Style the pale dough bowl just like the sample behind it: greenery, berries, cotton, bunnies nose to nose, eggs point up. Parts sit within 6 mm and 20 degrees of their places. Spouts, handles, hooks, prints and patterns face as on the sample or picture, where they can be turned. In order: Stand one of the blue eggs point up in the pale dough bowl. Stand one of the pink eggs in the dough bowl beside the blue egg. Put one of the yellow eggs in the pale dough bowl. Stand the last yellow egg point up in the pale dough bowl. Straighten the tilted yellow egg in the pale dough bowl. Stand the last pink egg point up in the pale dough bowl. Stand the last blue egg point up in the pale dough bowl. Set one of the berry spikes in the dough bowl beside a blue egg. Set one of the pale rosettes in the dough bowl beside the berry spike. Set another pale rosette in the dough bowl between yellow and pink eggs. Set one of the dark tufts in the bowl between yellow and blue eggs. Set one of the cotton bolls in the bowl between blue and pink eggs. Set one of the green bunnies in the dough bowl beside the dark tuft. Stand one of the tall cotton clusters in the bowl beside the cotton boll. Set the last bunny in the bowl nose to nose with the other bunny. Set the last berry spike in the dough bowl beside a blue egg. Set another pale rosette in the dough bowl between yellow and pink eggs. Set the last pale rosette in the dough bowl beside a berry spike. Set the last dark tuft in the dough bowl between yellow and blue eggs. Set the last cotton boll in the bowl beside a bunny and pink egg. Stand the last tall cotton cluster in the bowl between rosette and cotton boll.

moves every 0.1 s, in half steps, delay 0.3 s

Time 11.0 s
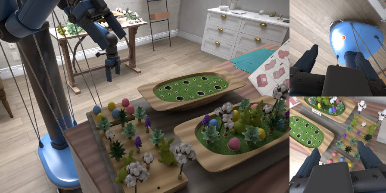C534 R480551397562574474461500408094e379552430 L458649519500600500461500408094e393545540

B528545466
L497498499500500500500 B525540469
B522536473
B519531477
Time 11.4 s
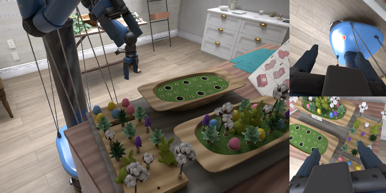C534 R491551401558574467450500413094e395552447 L484649525500600500450500413094e422545554

B516526481
B512520486
B508514490
B504508494
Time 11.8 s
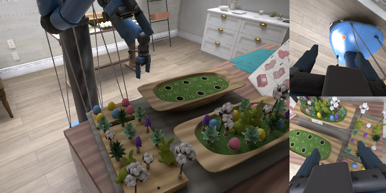C534 R499551404555574462444500417094e408552457 L501649528500600500444500417094e443545562

hold
hold
hold
hold
